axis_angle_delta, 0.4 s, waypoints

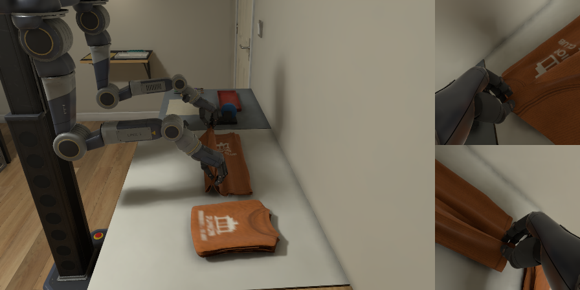R 509 -192 63, 6 0 -100, 100 -1 6, 0, tips 17 46 122, 21 61 125, 4 58 125, -13 55 122, -28 57 110. L 512 228 66, 6 0 -100, -100 0 -6, 0, tips 18 -45 122, 22 -61 125, 4 -59 125, -13 -55 121, -28 -57 110. Base. Camera 462 -1072 661, 6 88 -47, 100 -7 0

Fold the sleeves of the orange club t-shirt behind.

right position: 2.8 0.0 3.5; rotation: -0.03 1.00 0.01 2.0; thumb: 0.2 2.1 -1.0; index: -0.1 -1.7 -0.6; middle: 0.0 -0.7 -0.3; ring: 0.0 0.0 0.0; little: 0.0 -0.1 0.0
left position: 2.9 0.0 3.8; rotation: -0.01 0.98 -0.19 2.4; thumb: 0.2 -2.1 -1.0; index: -0.2 1.8 -0.7; middle: 0.0 0.6 -0.3; ring: 0.0 0.0 0.0; little: 0.0 0.0 0.0
base: 0.0 0.0 0.0
